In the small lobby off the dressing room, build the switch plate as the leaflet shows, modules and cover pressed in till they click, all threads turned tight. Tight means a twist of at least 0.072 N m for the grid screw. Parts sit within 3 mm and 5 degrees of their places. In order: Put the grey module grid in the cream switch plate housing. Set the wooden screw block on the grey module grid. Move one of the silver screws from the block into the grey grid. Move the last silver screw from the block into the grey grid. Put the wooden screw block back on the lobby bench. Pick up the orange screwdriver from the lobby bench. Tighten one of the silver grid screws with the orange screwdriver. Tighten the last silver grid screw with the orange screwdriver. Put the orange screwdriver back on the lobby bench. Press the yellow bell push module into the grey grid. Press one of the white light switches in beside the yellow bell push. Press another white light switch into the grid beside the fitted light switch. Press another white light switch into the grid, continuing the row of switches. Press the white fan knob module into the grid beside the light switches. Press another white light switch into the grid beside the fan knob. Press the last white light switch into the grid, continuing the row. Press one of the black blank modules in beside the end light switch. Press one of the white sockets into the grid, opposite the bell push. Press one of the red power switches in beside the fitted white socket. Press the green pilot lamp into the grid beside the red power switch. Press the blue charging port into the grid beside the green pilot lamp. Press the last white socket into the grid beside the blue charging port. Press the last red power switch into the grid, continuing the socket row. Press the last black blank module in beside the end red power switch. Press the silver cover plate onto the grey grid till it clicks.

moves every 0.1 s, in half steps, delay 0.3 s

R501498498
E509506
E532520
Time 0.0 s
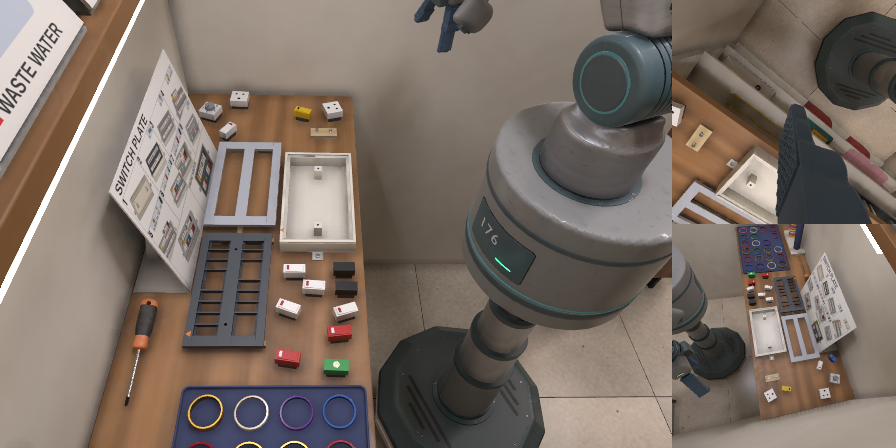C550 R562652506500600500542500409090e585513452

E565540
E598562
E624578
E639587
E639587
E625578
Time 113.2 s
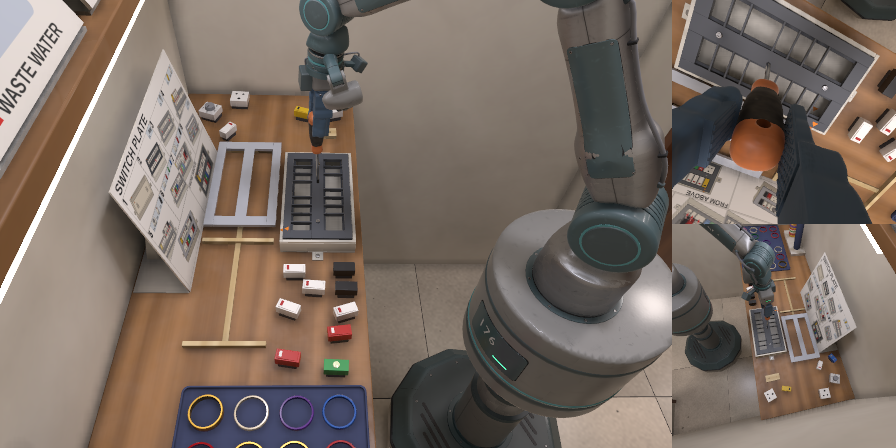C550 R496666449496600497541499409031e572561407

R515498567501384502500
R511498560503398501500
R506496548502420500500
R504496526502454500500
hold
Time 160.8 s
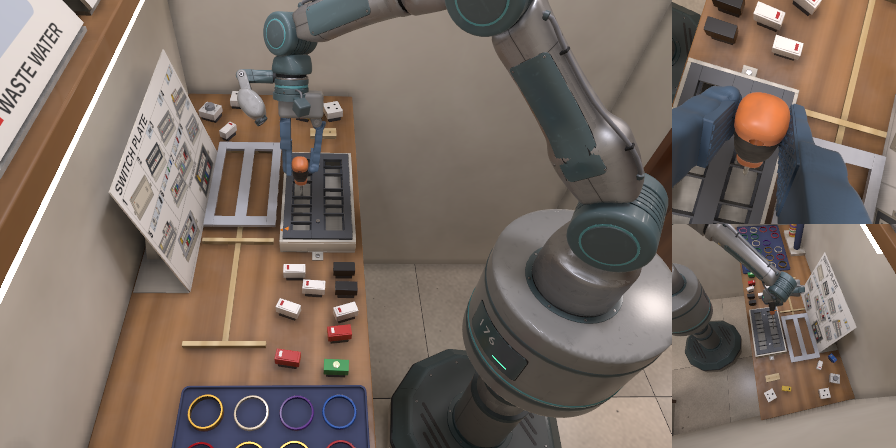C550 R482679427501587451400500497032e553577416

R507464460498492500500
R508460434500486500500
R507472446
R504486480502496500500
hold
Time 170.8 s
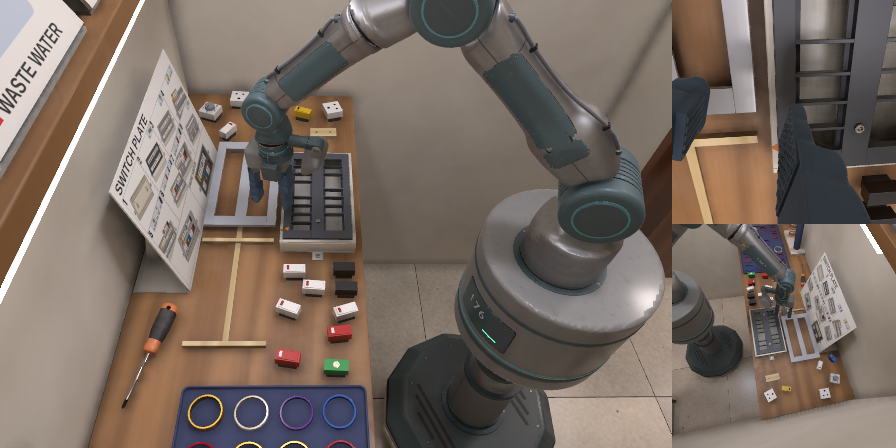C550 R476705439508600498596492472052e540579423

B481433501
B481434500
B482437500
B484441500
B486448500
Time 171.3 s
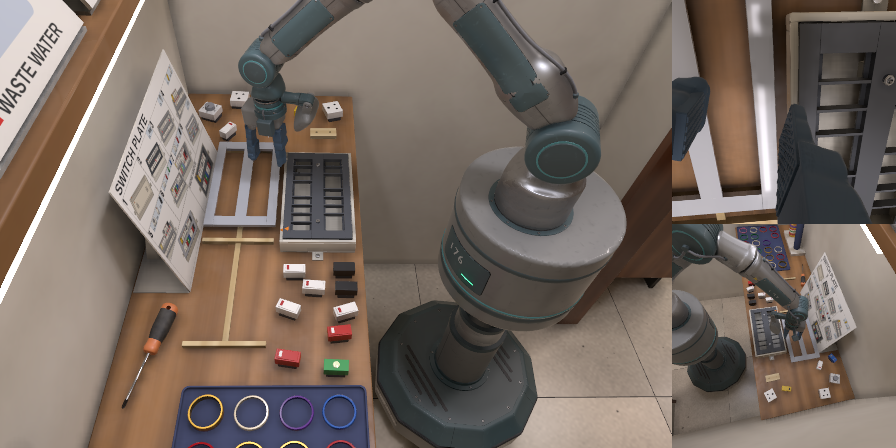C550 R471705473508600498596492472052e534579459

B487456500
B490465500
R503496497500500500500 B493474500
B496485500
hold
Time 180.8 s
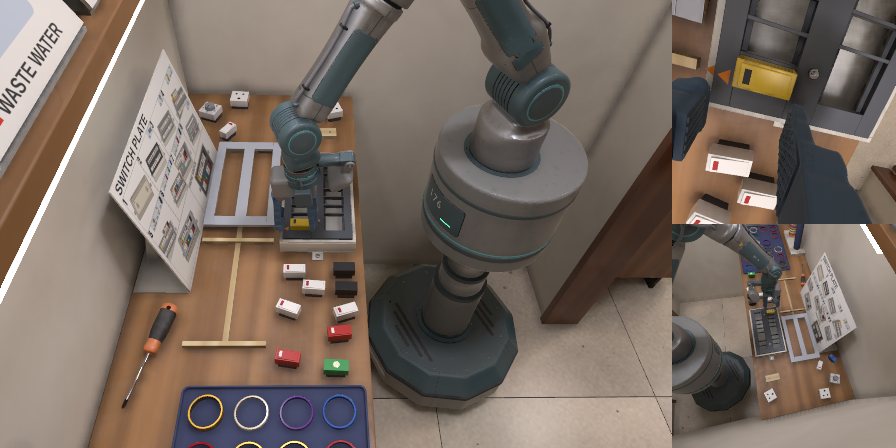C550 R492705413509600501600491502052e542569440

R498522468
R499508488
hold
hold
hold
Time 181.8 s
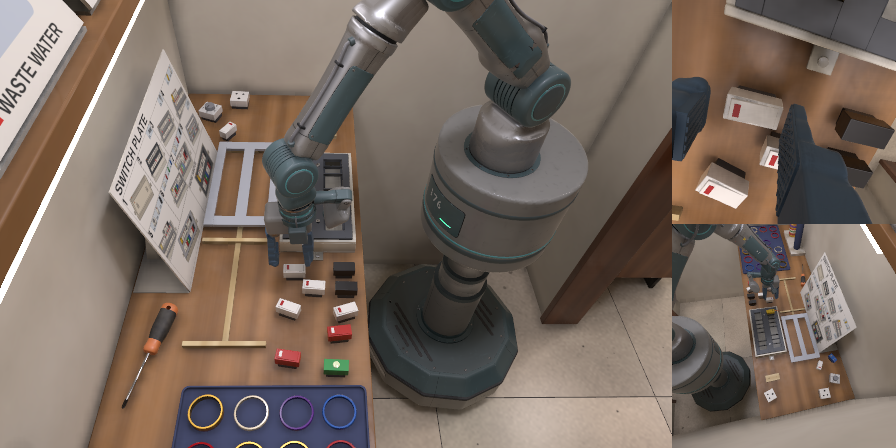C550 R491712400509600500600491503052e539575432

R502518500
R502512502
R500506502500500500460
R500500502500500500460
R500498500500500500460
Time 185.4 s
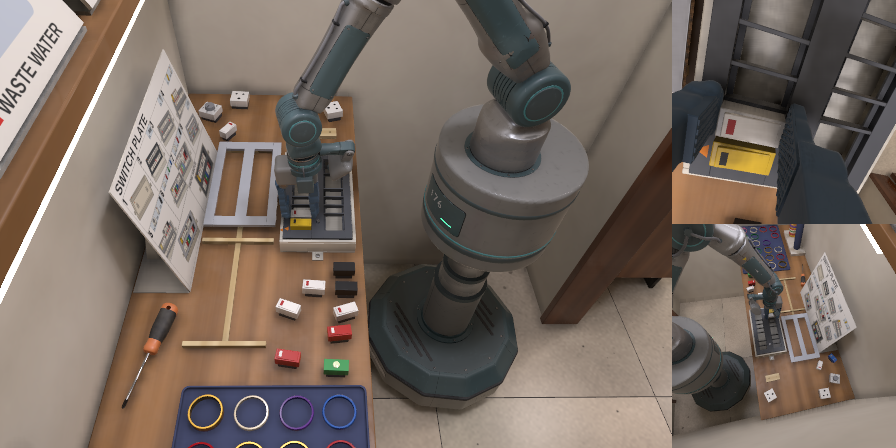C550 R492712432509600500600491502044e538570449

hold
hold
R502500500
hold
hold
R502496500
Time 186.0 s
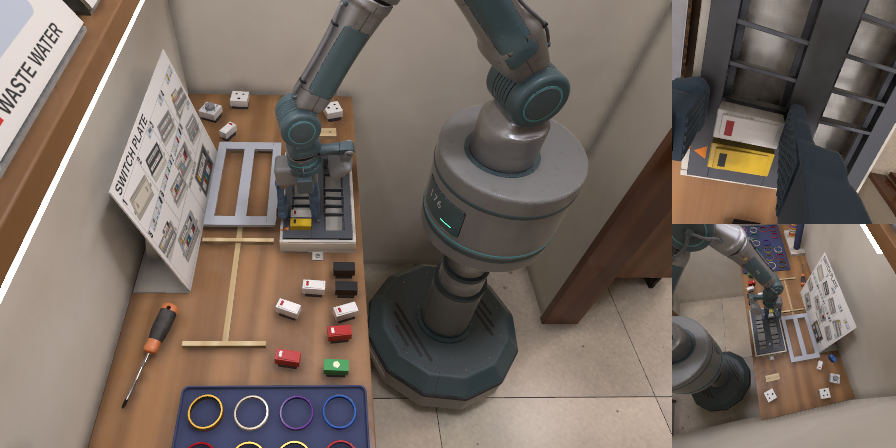C550 R493712432510600500599490502053e538570449

R504492500
R504482500
R504472498
R507472486
R510476467500502500500
R514480431500504502500
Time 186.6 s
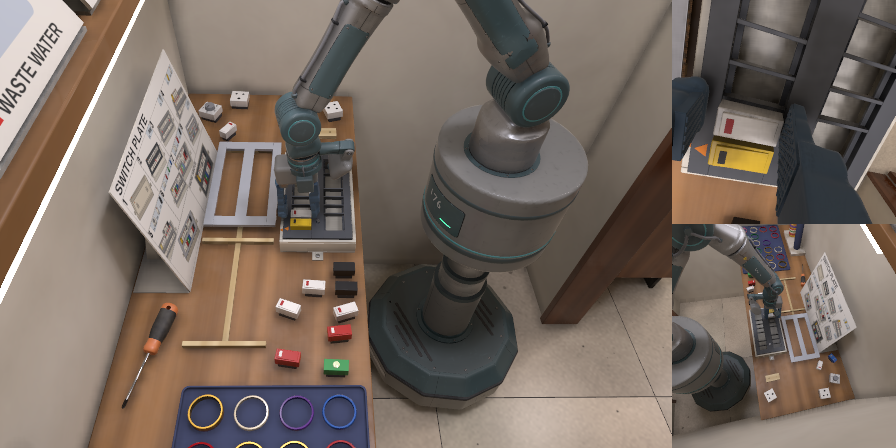C550 R493710432510600500599490502053e540568449

R519484399500504502500
R523492379500506500500
R524502375498506500500
R522516382498506500500
R521524398498506500500
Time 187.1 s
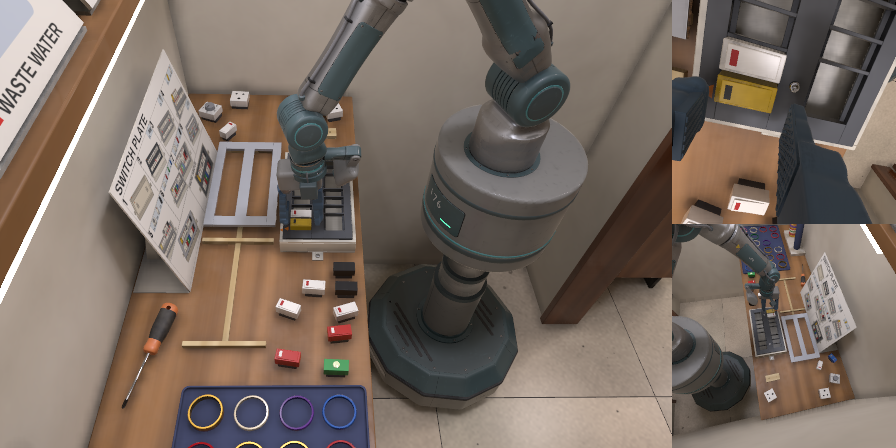C550 R496705416509600501600491500053e545567440

R516526428
R510522458
R504512484
hold
hold
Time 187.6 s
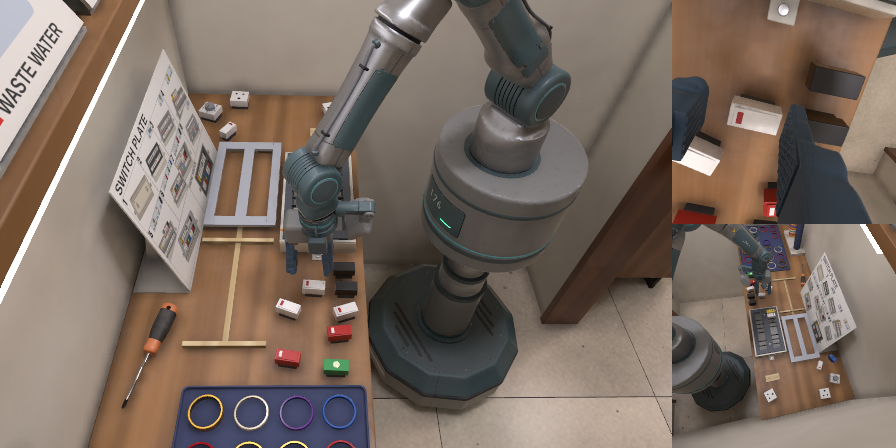C550 R501710390509600501599491495053e545573427

hold
hold
hold
R504502502
R506508502498500500500
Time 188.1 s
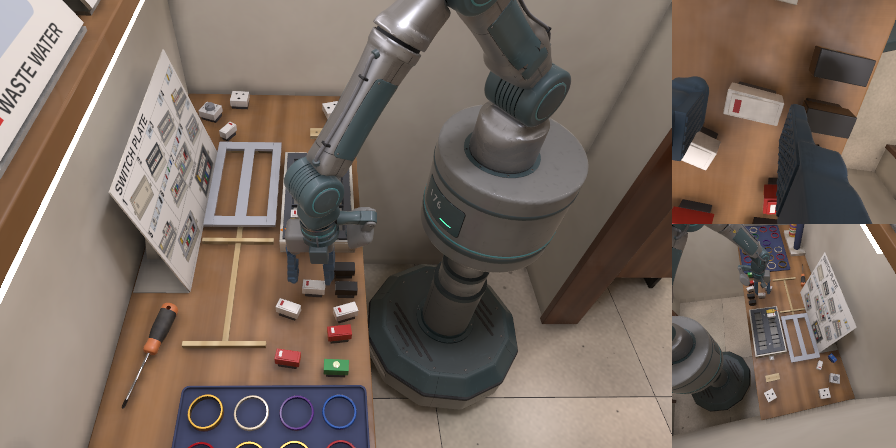C550 R501711389509600500599491495053e544574426

R506516502
R502520502
R500520502
R500518502
R500512502
R500506500498500502460
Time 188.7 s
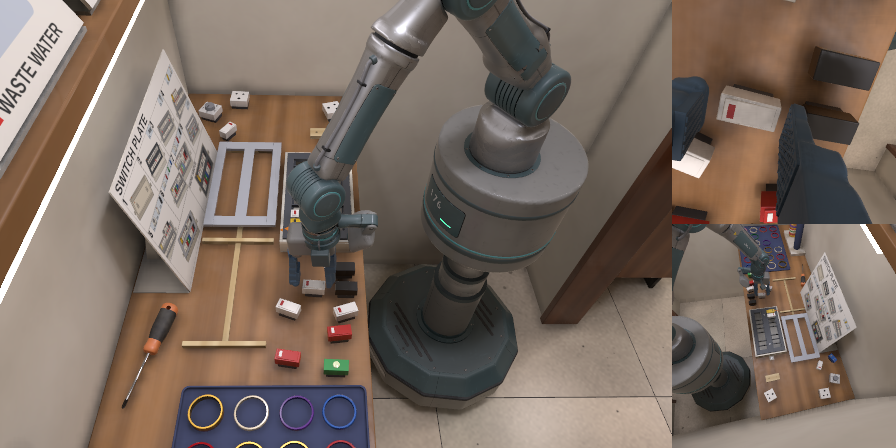C550 R502715389509600499599491495053e542576425

R500502500498500502460
R502498502500500500460
R502498502500500500460
R500498502500500500490
R502498502500500500490
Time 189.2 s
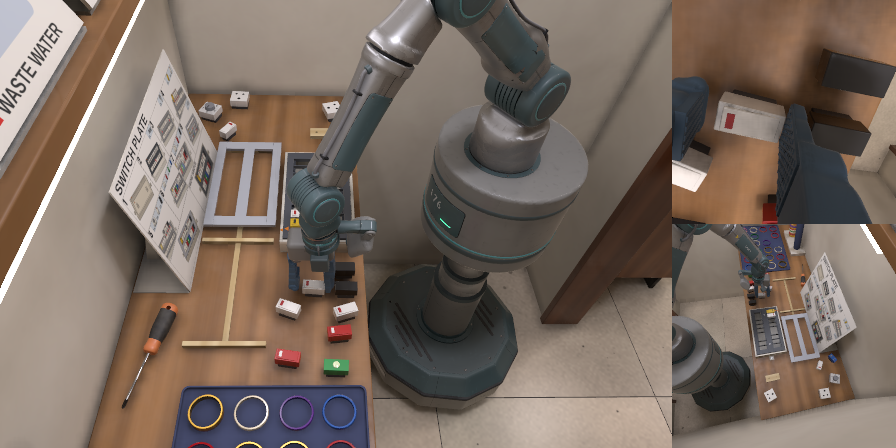C550 R502718389508600498600491495045e541577424

R502494502500500500490
R500484504
R498468512
R495440540500498500500
R489420570
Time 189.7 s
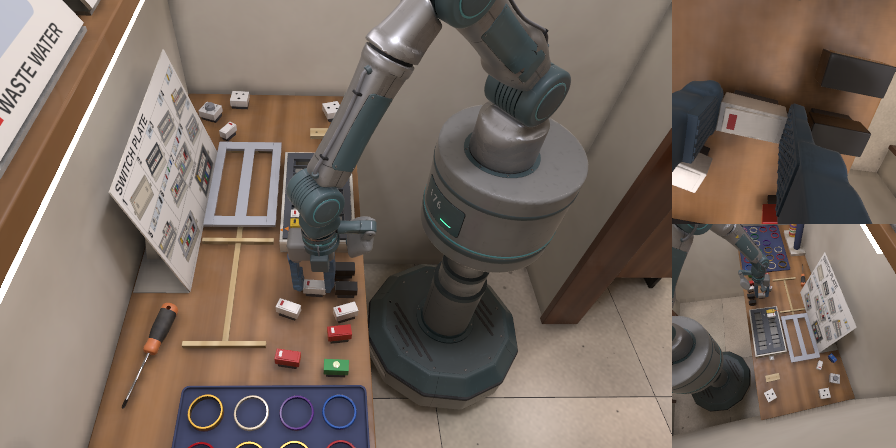C550 R502717389509600498600491495044e542577425

R485420600500496500500
R481438616502496500500
R478462628502496500500
R477486632504494500500
R478508628
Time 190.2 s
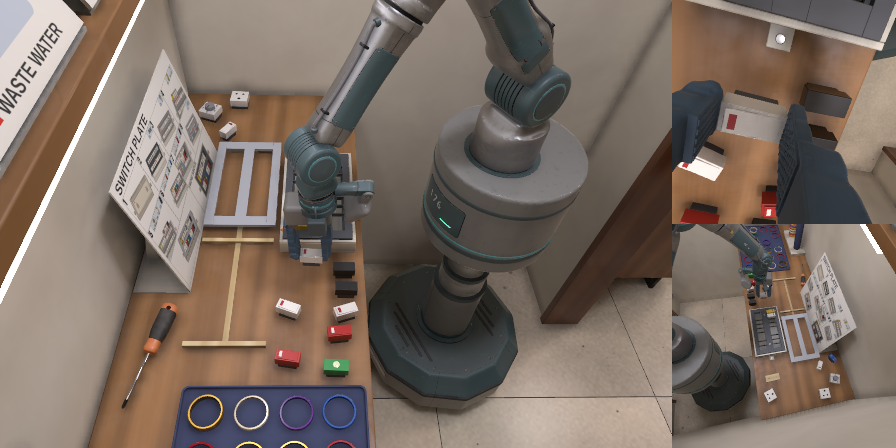C550 R499701405508600498600492498044e549565440

R481524610504496500500
R490534572502496500500
R497536532
R502522508
hold
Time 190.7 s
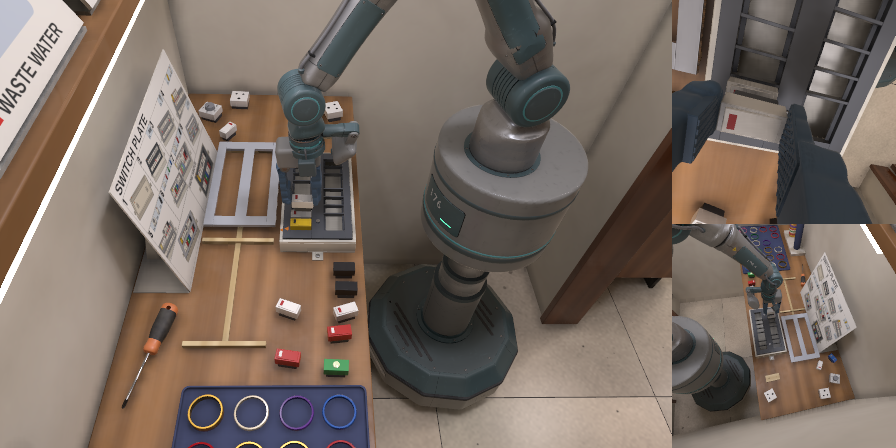C550 R493701436509600499600491501044e545564453

R502498500
R502498500
R502500500
R502506498500500498500
R502512498500498498500
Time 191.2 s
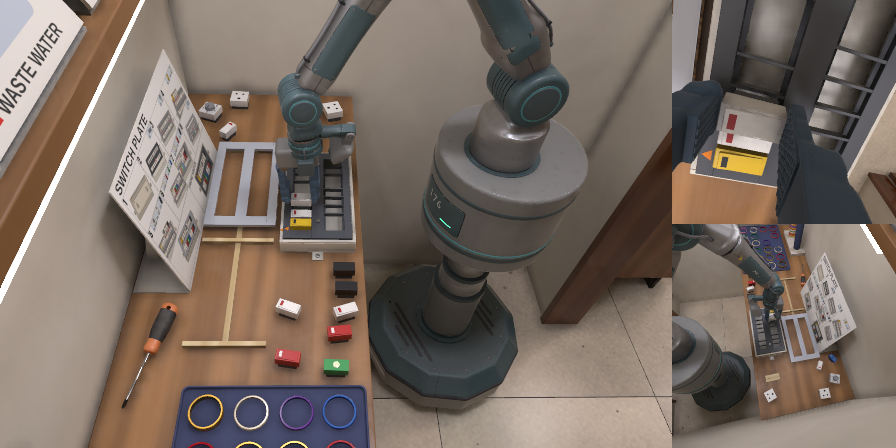C550 R492706438508600500600492502044e543566453

R502516500
R502518500
R502520500
R502520502
R502518502
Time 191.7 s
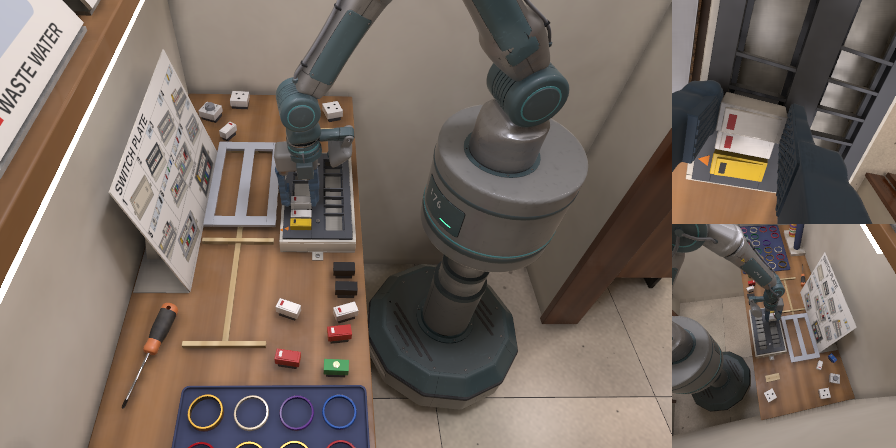C550 R492709438509600500600491503044e540568452

R502518502
R502516502
R502512502500500498500
hold
hold
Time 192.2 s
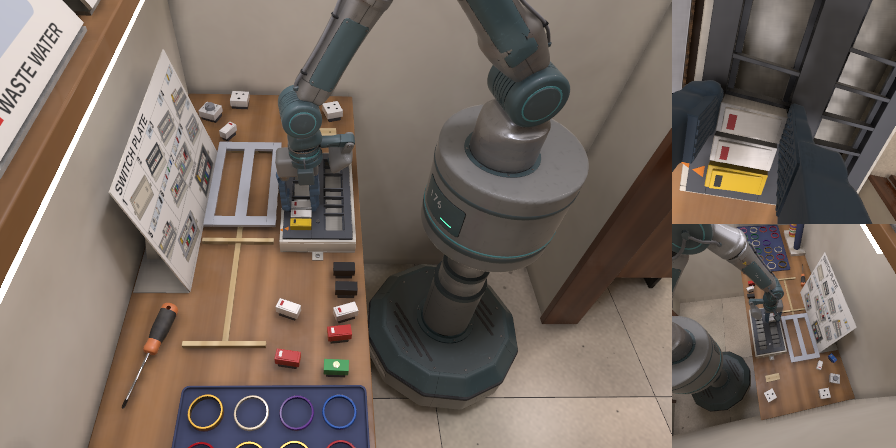C550 R492712438509600499600491503044e538569452

R502504502
R502500502500500498510
R502498502500500498508
hold
hold
hold
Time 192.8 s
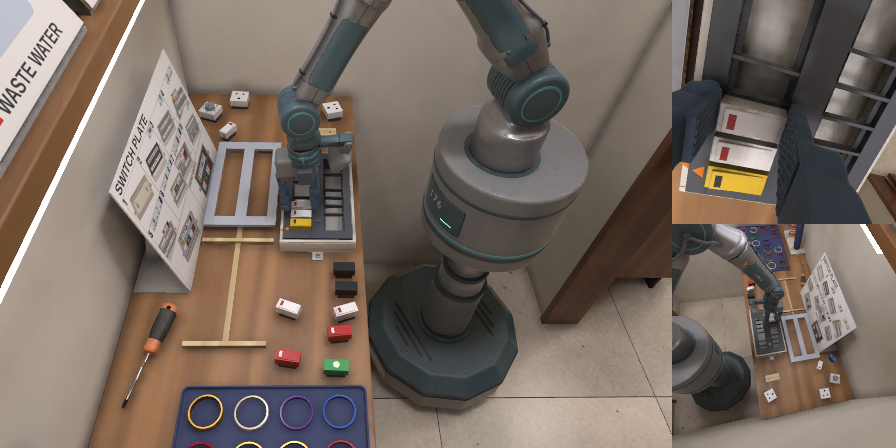C550 R492712438510600499599490503054e538569452

R502496500
R504492500
R504482500
R506474498
R509472489
R512476473502496500500
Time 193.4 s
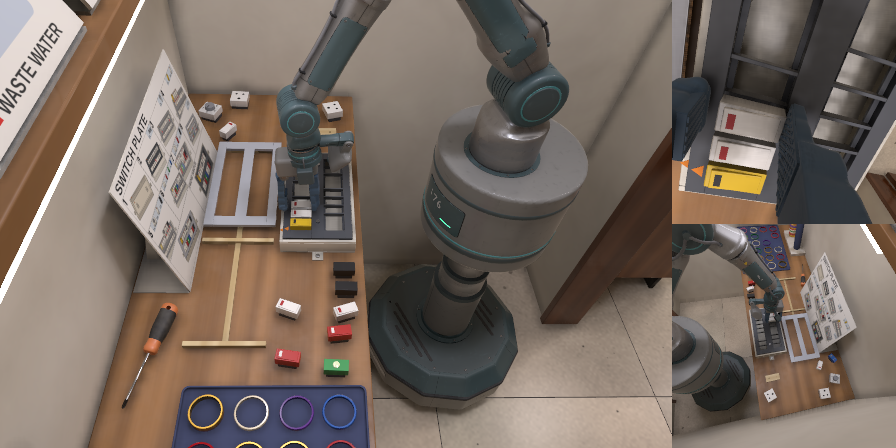C550 R493710438510600499599490503052e539568452

R524480443502490500500
R534482414500486500500
R542488396500486502500
R544494389500486502500
R545498387500484500500
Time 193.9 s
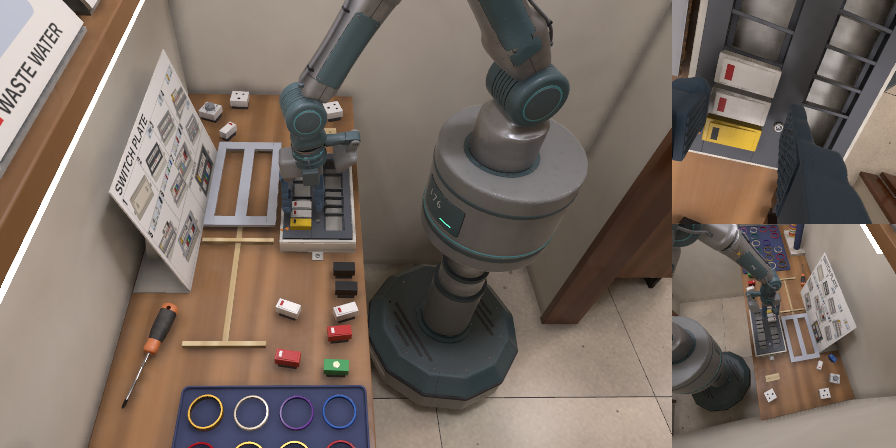C550 R497705427510600501599490509052e545565447

R546500388498484500500
R546502387498484500500
R545506389498486500500
R540518399498486499500
R533528416498486499500
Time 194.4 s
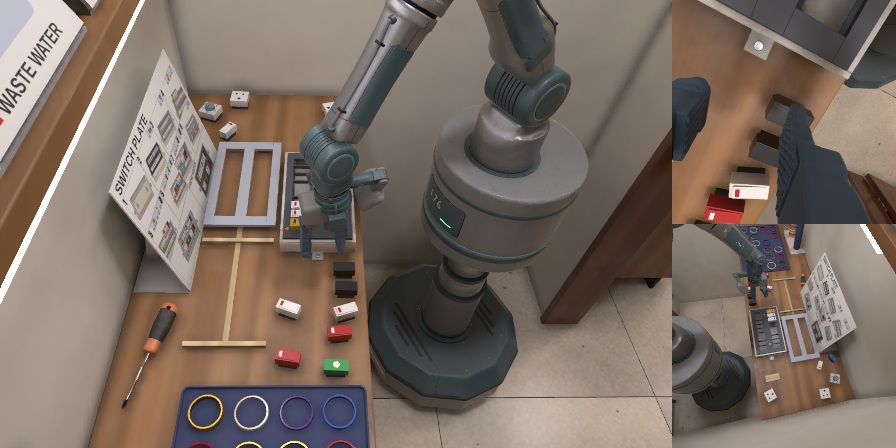C550 R509705397508600503597491523052e551566432

R523526442498490499500
R514518467
R507510488496498499500
hold
hold
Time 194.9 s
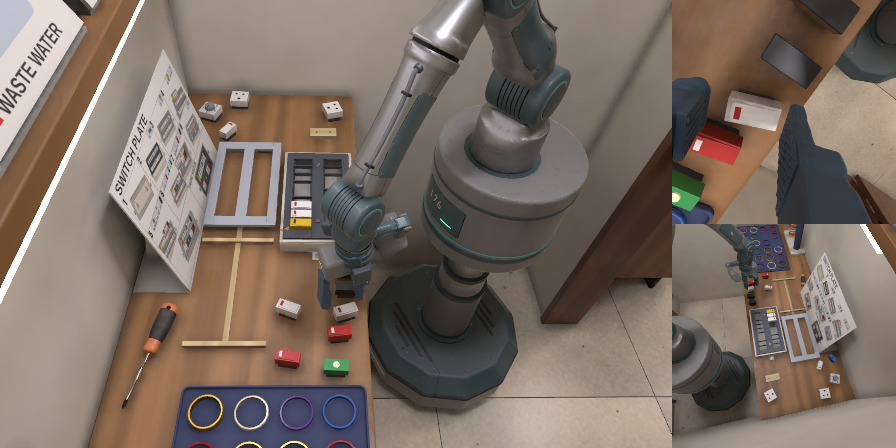C550 R516710378508600504594491532052e553572419

hold
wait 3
R500496504
hold
hold
hold
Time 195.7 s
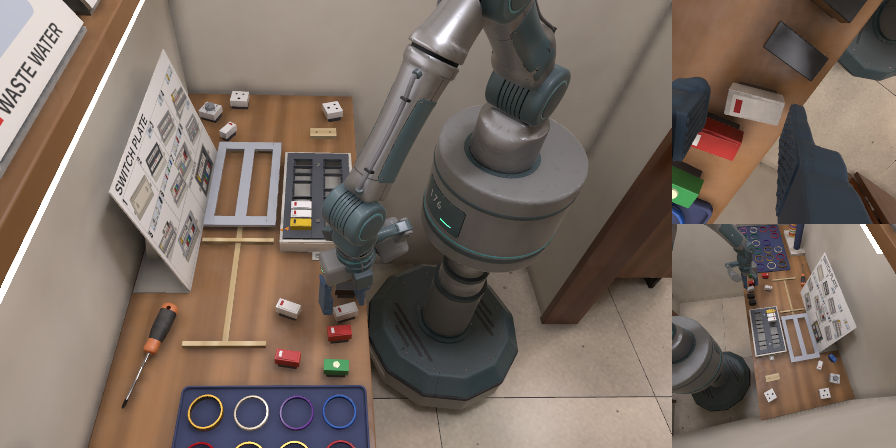C550 R517711377508600503594491533052e552573419

R503504503
R507510505498500499500
R506516502
R503520503
R501522503
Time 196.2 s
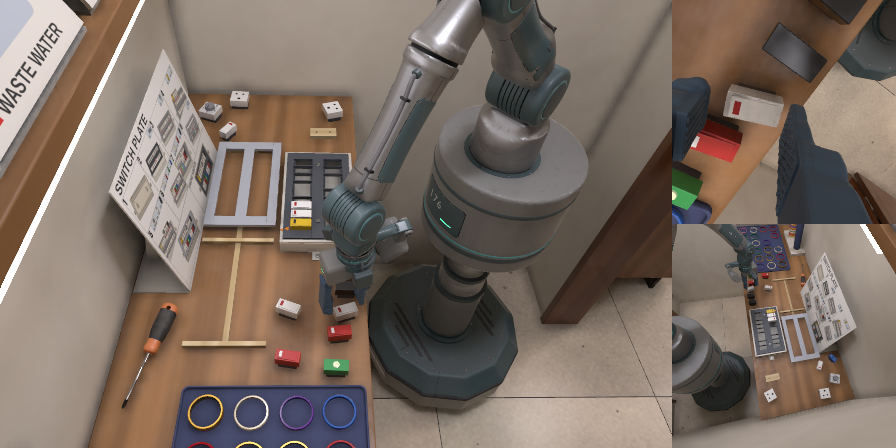C550 R517712378509600502594491533052e552573419

R501518503
R499510502
R499506502499500502460
R499502502499500502460
R501498503500500500460
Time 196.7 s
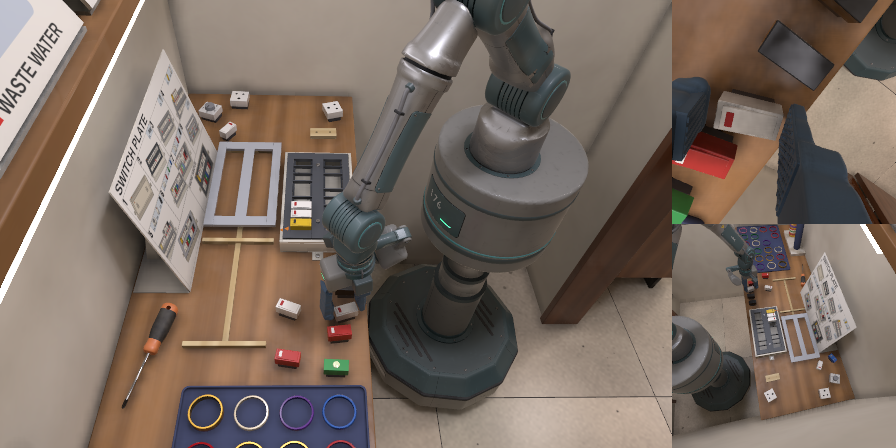C550 R517717378509600502594491533052e550576417

hold
R501498503500500500490
R501498503500498500490
R501496503500500500490
R499486502
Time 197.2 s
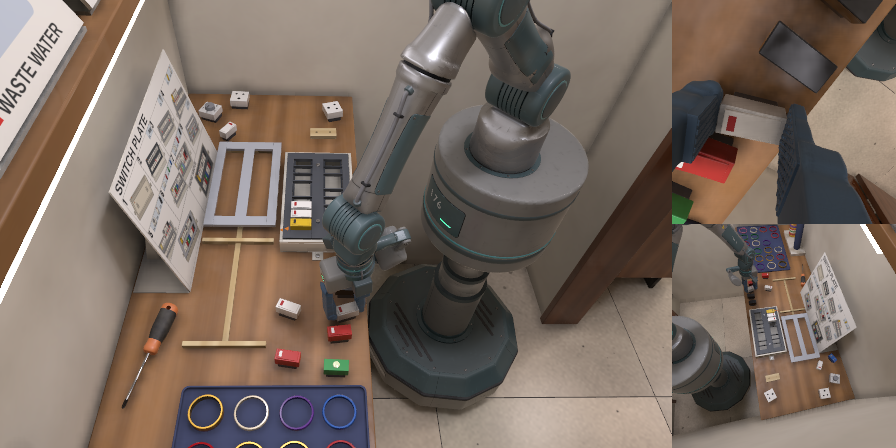C550 R517718378509600502594491533044e550576416

R501472503
R501442503500504500500
R498416510500508500500
R487414542500510500500
R476432576500512500500
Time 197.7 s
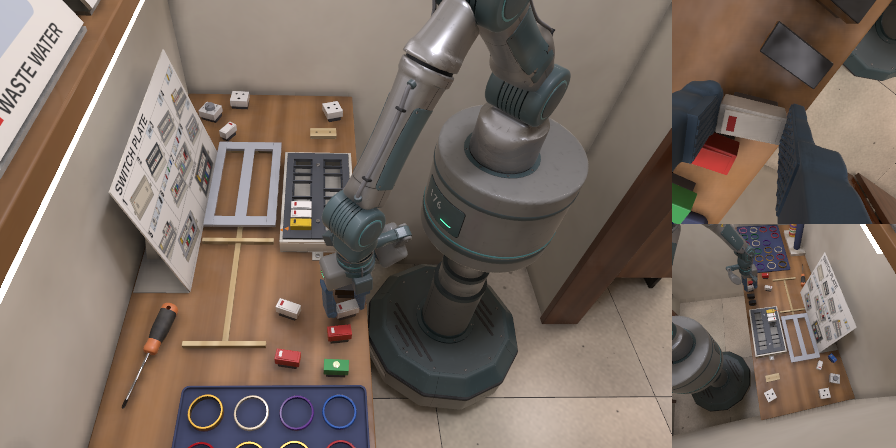C550 R517712378508600502594491532044e552573419

R464462602500514500500
R460484611502514501500
R458496615502512501500
R459498616502510500500
R461500618502512500500
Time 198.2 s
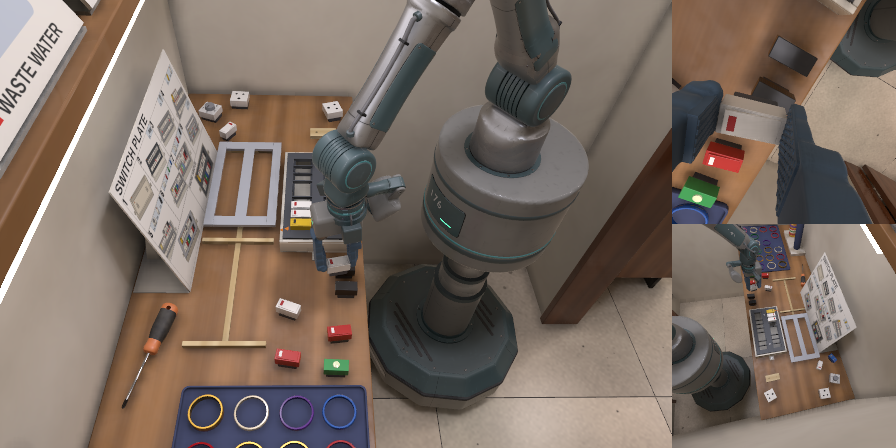C550 R510698397508600500597492521044e555563435

R460500616502512500500
R460500617502512500500
R460504613504512501500
R466516602504512503500
R472528583502510502500
